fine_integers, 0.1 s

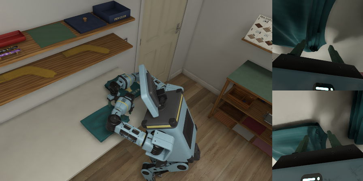R 553 -153 45, 5 11 -99, -46 -88 -12, 63. L 393 -75 46, 5 11 -99, -47 -88 -12, 77. Base. Camera 84 1009 1456, 16 -70 -70, -95 -30 8
55307,-15251,4515,-29365,7271,-337,6322,39261,-7525,4590,-29353,7366,-375,7742,0,0,0

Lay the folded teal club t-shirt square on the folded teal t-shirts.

55324,-15207,2919,-29741,7363,-252,6322,39287,-7582,2894,-29729,7458,-293,7742,-1,-20,-1
